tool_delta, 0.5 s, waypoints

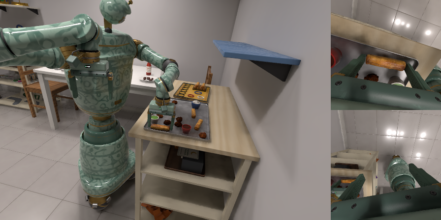R -239 239 567, 0 100 0, -100 0 -10, 110. L 12 433 705, 0 100 1, -99 0 14, 98. Base. Camera 460, 4 44 90, 100 -8 0

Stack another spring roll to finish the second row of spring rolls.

R500500500 L500500503500501500494 B500500500
